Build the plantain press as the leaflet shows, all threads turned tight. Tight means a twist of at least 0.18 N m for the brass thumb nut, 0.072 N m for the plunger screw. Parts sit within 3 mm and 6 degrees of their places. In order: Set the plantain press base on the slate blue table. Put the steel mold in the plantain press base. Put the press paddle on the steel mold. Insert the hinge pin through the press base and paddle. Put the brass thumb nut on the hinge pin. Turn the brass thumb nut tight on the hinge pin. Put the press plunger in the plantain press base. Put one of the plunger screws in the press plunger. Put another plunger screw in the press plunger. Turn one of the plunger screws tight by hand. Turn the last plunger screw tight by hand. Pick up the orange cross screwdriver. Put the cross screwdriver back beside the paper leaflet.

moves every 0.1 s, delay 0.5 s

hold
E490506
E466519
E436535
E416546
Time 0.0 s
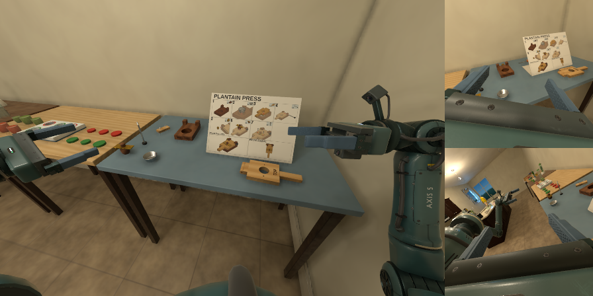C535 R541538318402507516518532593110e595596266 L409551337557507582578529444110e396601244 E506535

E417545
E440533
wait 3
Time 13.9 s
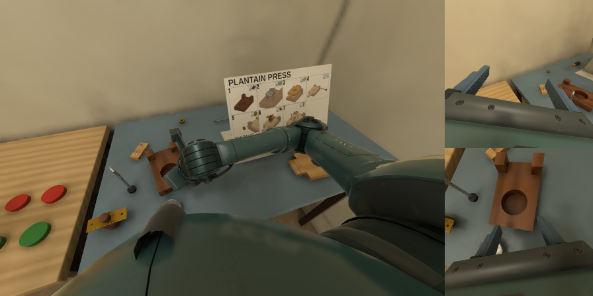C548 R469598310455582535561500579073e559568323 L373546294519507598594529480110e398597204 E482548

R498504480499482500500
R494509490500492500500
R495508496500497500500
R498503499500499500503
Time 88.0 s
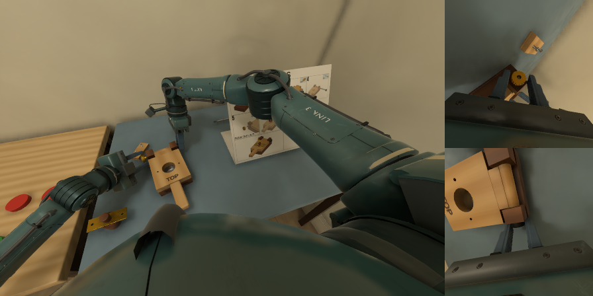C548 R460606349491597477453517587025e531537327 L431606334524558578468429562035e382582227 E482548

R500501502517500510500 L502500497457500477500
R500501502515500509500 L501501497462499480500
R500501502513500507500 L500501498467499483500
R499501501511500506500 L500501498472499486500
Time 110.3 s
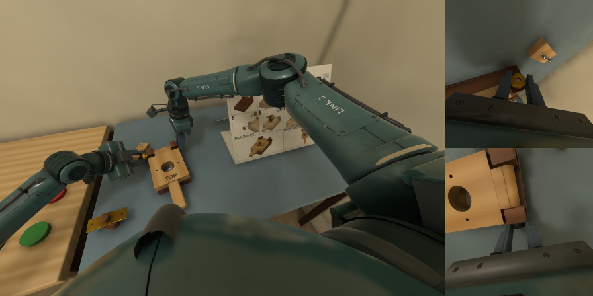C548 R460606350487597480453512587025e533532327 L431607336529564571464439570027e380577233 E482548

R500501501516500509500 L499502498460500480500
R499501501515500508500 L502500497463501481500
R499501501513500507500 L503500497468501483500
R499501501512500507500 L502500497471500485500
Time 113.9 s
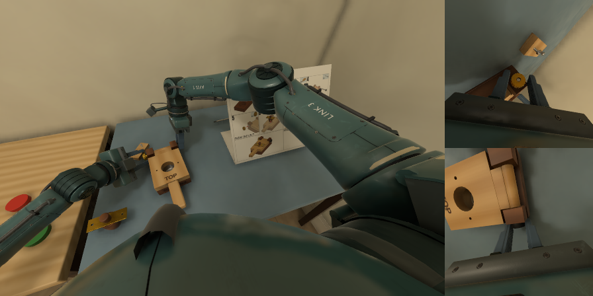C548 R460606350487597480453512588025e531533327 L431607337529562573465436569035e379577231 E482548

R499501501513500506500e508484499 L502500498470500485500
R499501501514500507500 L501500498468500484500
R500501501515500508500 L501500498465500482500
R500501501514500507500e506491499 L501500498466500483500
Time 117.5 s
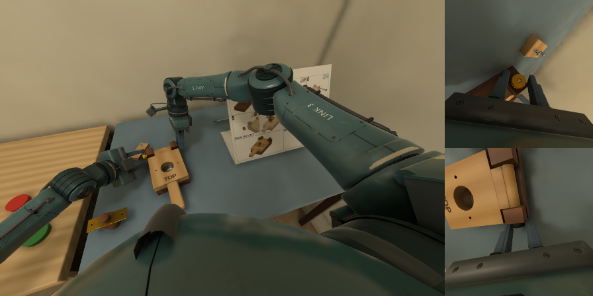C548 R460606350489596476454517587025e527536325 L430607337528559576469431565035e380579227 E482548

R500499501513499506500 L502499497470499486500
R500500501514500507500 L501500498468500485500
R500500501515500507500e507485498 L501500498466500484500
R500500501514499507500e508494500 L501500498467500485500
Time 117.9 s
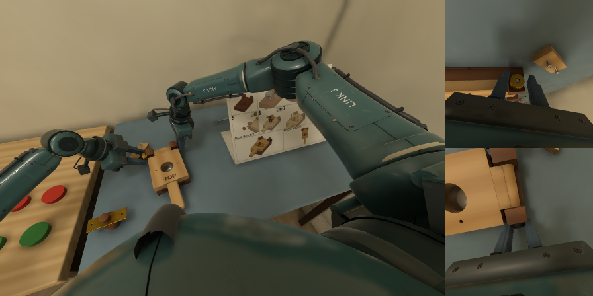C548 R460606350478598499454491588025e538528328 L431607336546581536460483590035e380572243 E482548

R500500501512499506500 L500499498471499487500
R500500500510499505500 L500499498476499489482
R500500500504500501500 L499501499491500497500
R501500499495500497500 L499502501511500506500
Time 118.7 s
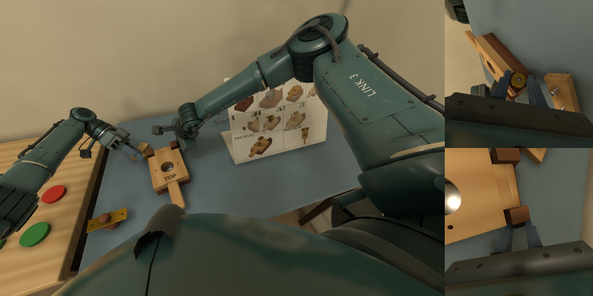C548 R460606350462586533459452578025e544519327 L432606334575560473470568567027e400566275 E482548

R501500499481500490500 L497502503544500521500
R501500499480500490500 L497501503546501522500
R501500498480500490500 L497499503546501522500
R501500499481500491500 L498498502543502520500
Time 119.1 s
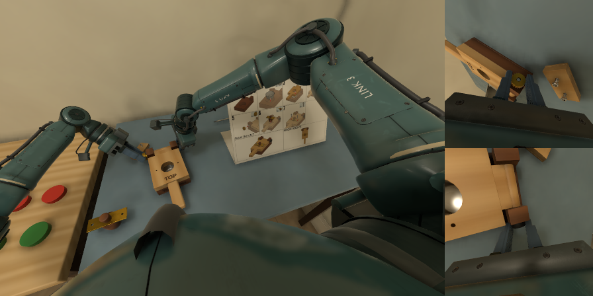C548 R460606350470594516455471585025e543522328 L432607335562579502460528587027e388570259 E482548

R501500499483500492500 L500497501540502519500
R501500499486500493500 L501497500534502516500
R501500499490500494500 L502498499525502512500
L502500499513502507500
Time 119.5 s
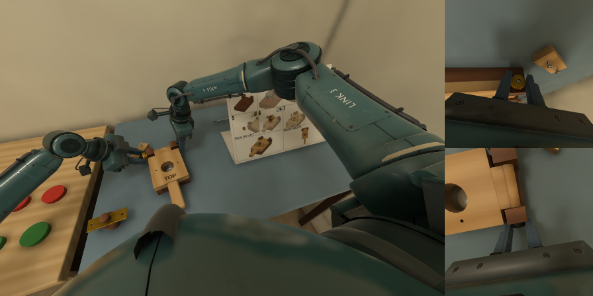C548 R460606350483598488453502588025e536530328 L431608336537575554461460583027e379573238 E482548

R500500499498500499500
hold
hold
L501501498486500493510
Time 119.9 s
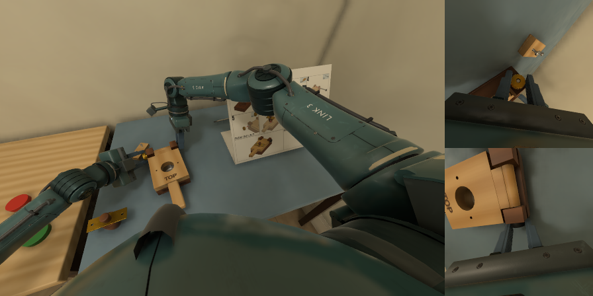C548 R460606350492595469454524585025e525538324 L430607337524548584475419553027e381580225 E482548

L501501497471500486508
L500502497462499482500e490475535
L500501497460499481481
L502499497477501488500
L502498499503501501500
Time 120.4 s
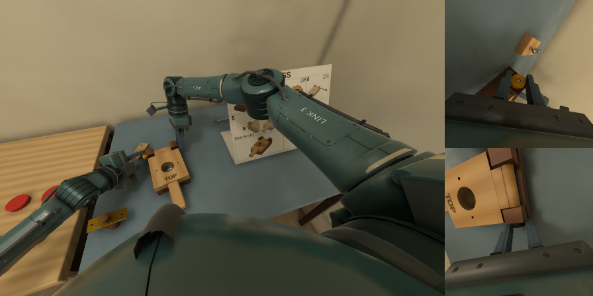C548 R460606350492594468454526585025e524538324 L430606337524545586477417550027e381581224 E482548

L501499500524500511500
L501498501533501515500
L502498501534502516500
L503497500530502514500
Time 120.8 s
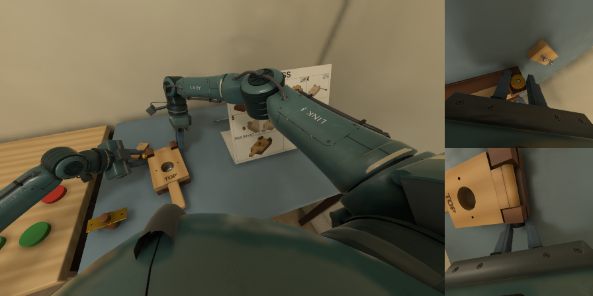C548 R460606349492594468454526585025e524538324 L431607336537574556462457582028e378572237 E482548

L503498499519502509500
L504498498509501504500
L503499499503501501500
hold
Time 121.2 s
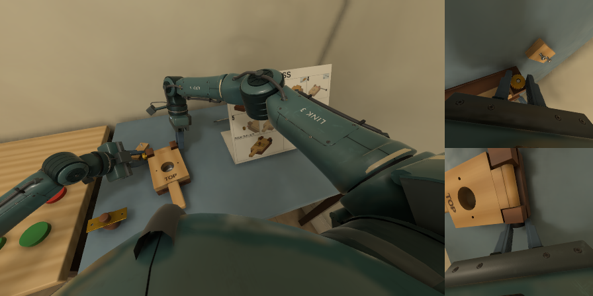C548 R460606349492594467454526585025e523538324 L430607336528560575469432567027e378576228 E482548

hold
L503500499487501493510
L504500497473500486508e487474526
L502500497465500482500e491476532
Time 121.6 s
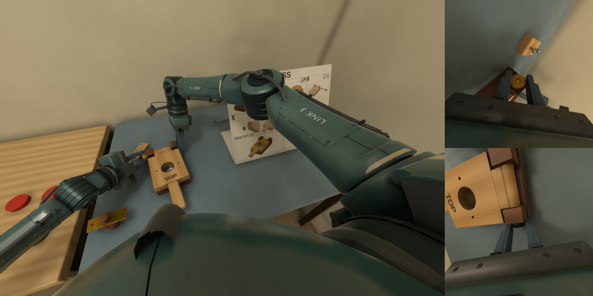C548 R460606349493594467454526585025e523538324 L430606337523545586477417550027e381580224 E482548

L502501496461500480500
L502499497473501486482
L503499499498501499500
L500500500520500510500
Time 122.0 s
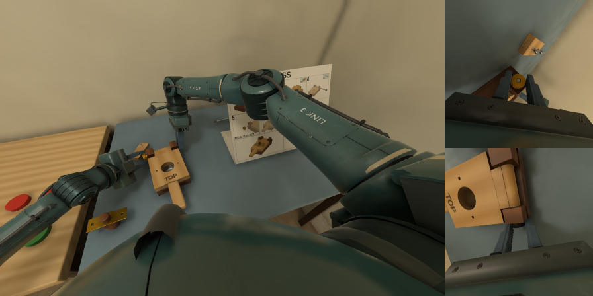C548 R460606349493594467454526585025e523538324 L431606337527554580472425560033e379577226 E482548

L500500501532500515500
L501499500534501516500
L502498499531501514500
L503498499521501510500
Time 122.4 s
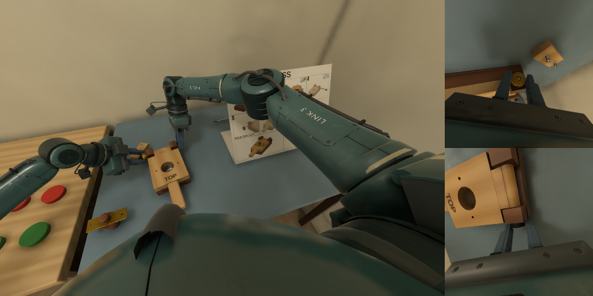C548 R460606349493594467454526585025e523538324 L431606335540576552461463584027e377570239 E482548

L503498499511502505500
L503499499
hold
hold
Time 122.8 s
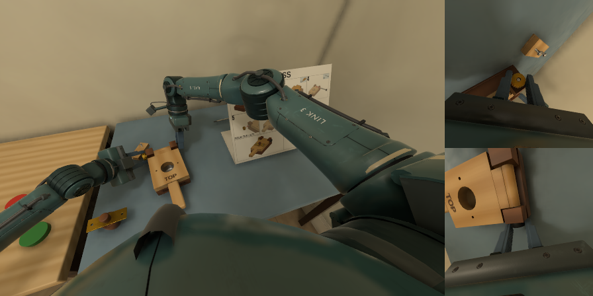C548 R460606349493594467454526585025e523538324 L431606336525550583473422556027e379577226 E482548

L503499499501500501510
hold
L502500499501501500500
hold
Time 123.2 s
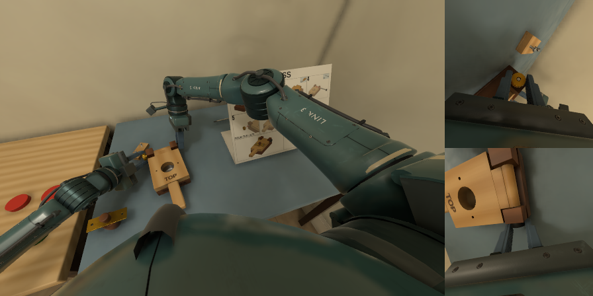C548 R460606349493594467454526585025e523538324 L431606336524544587476416549027e380579224 E482548

hold
hold
hold
hold
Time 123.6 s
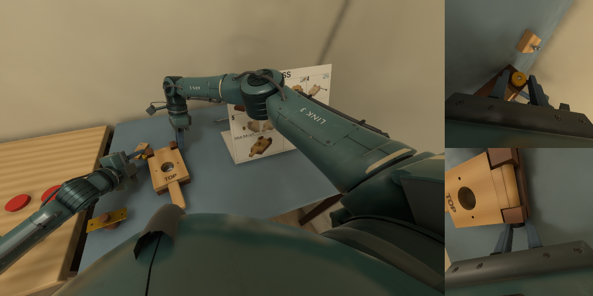C548 R460606349493594467454526585025e523538324 L431606336523544587477416549037e380579224 E482548

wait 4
L500499499
hold
hold
hold
R501501500500500499512 L499495492
R502499501 L496488484499501502500
R504492504 L487484475497503508500
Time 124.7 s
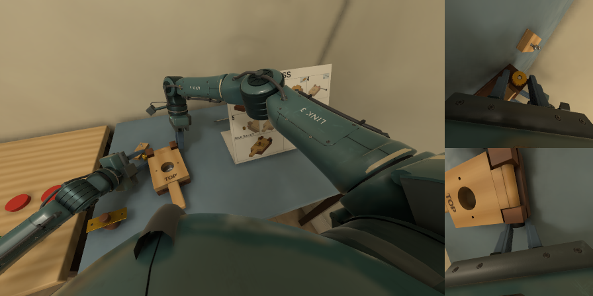C548 R460606349493594467454526585025e523538324 L431606336524543587477416549037e380579223 E482548

R506482506 L477483471494506515500
R503471498500502503500 L468489473489509523500
R497465485501503505505 L462495478486512529500
R487468469502504508500 L459497481485514532500
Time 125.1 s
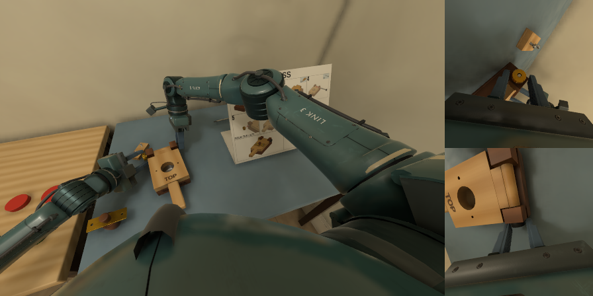C548 R461606349493594467454527585033e523538324 L431604334524544587477416549037e379578222 E482548

R478476454501505510500e525473504 L458498481485514533500
R474482446501505511500e518478502 L457498481485513533500
R474484445501505511505 L457497482485513533500
R473489445501505511500 L459496483485513532500
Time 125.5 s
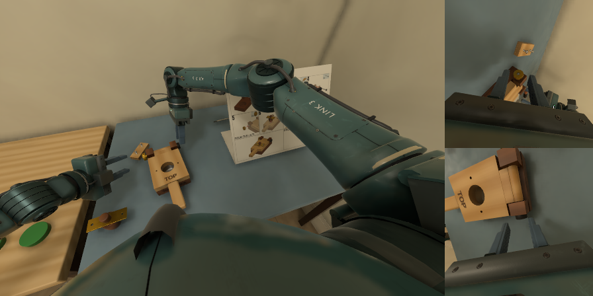C548 R461595348489594468455524586042e530531326 L418598322518561577511421561037e370557215 E482548

R473494444501506511503 L460495483486513531500
R472501443501506512500 L465495485488511527500
R473506444501505512503 L472496488490509522500
R474509446501505511500e476482488 L480497492493507516500
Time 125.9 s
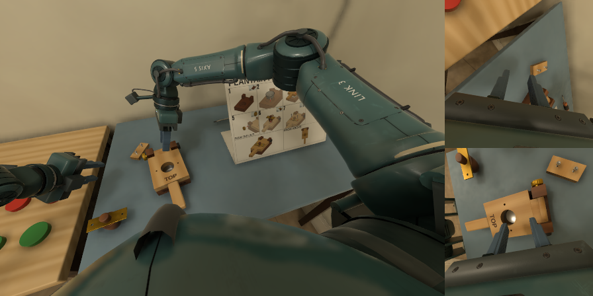C548 R453587330475593471458516589046e537523327 L403598315501578562551446567037e368550214 E482548

R475511449501505510500 L486498495495504511500
R478511456501504509500 L492499497497502506500
R482510465501503507500
R487510479500502504500
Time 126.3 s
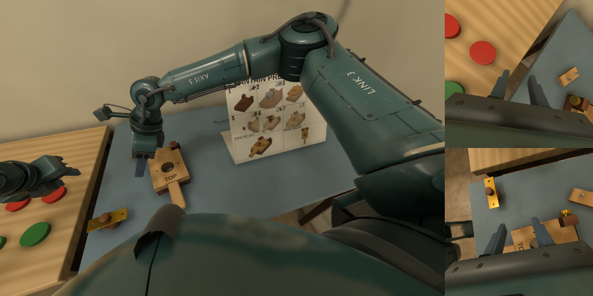C548 R440586304456587477464507593053e535517325 L386596308474584548579489561037e367546214 E482548

R490510490500501502500
R495507498
hold
R500500500
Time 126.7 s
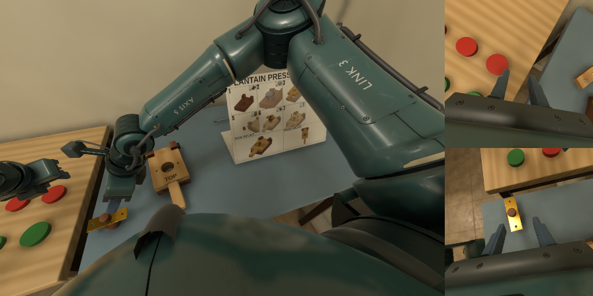C548 R432590287446582481469501595053e525509319 L382595307467583546582500558037e368546214 E482548

hold
hold
hold
hold
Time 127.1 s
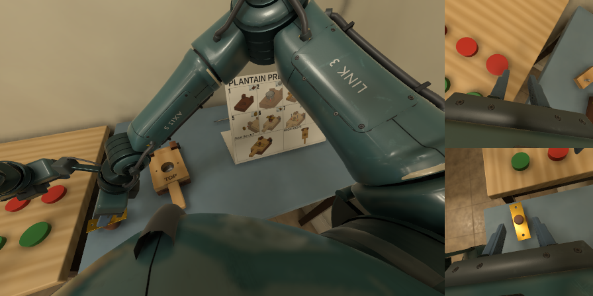C548 R428594283443580482470500595053e517506314 L382595307467583546582500558037e367546214 E482548

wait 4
R497506498500500500495
R493512496500501501487e490508497
R490516496e489516500
R490516496500500501492e491521503
R492513497e494520504
R494509498500500500500e496516503
R496504499
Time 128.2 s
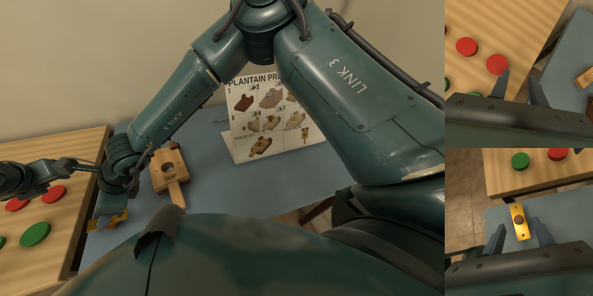C548 R427595283443580482470500595049e515507313 L382595307467583546582500558037e367546214 E482548

hold
hold
R500500500500500500477
hold
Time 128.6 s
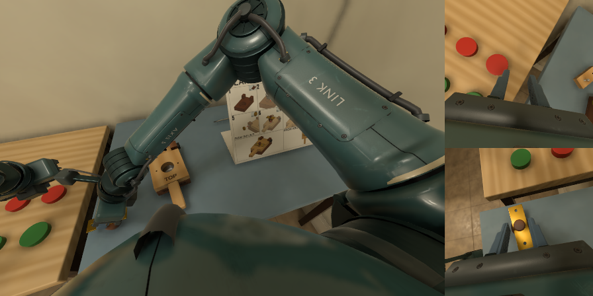C548 R424601281442580482470500596036e512514314 L382595307467583546582500558037e367546214 E482548

hold
hold
hold
hold
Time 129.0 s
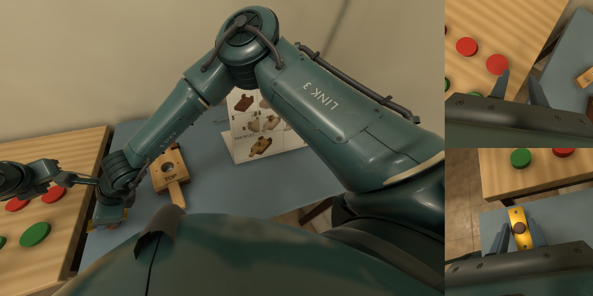C548 R423602281442580482471500596036e512516315 L382595307467583546582500558037e367546214 E482548

R501490501
R503480503499500499500
R510471514
R519468526500499500500
R526466536500498500500
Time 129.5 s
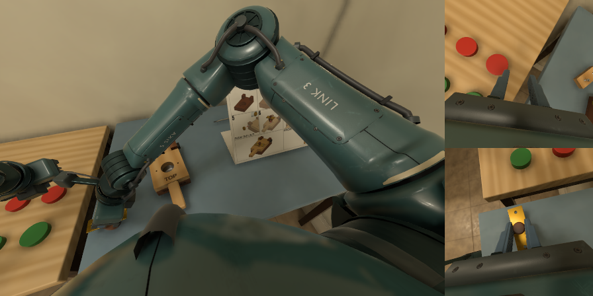C548 R423602281442580482471500596022e512516315 L382595307467583546582500558037e367546214 E482548

R530468540500498500500
R533476544500498500500
R535485546500497500500
R535496547
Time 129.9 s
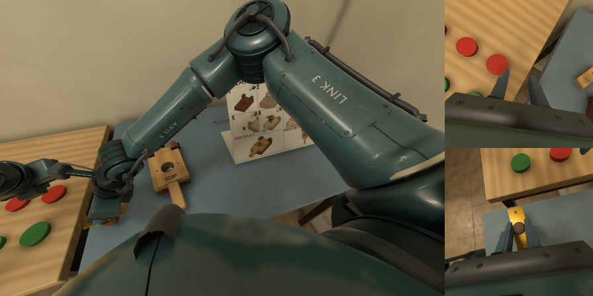C548 R426593285443580482471501596022e521512319 L382595307468583546582500558037e368546214 E482548

R533504544500498500500
R527508537500498500500
R521511529
R512512518500499500500
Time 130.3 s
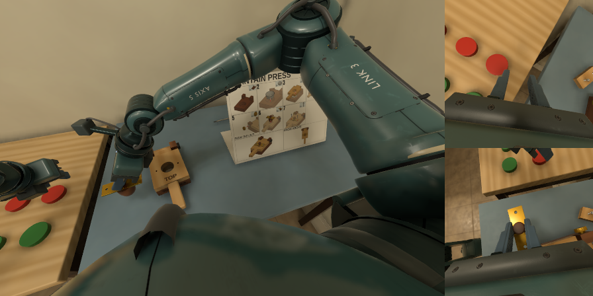C548 R437582299443580481468501595022e537514325 L382595307468583546582500558037e367546214 E482548

R505512507
R501508501
hold
hold
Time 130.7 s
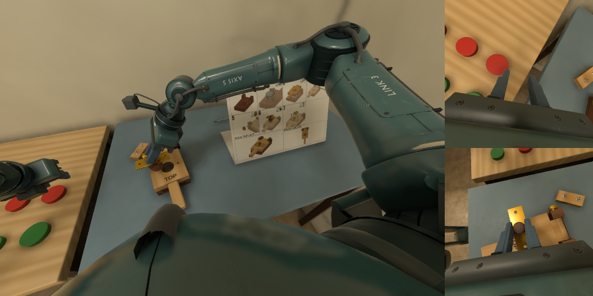C548 R451582317444580478465501594022e555522329 L382595307467583546582500558037e367546214 E482548

hold
hold
hold
hold
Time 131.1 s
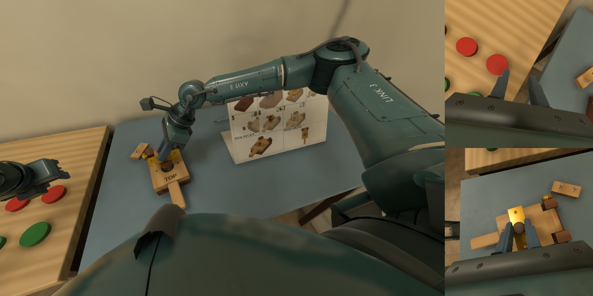C548 R454587322444580478464501593022e558527329 L382595307467583546582500558037e367546214 E482548

R500506499500499500500
R499512498
R500516499
R500516499
R500515500
R500514500
R500511500
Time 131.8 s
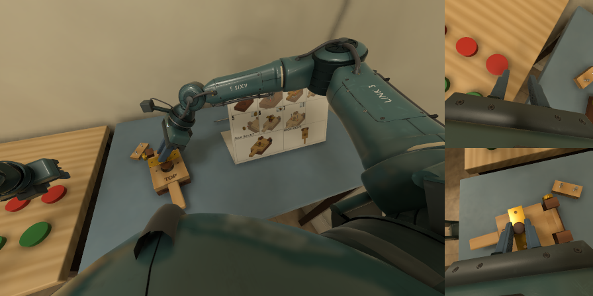C548 R454589321444580477463501593022e558527329 L382595307467583546582500558037e367546214 E482548

R500508500e498501500
R500505500
R501502500500500500516
hold
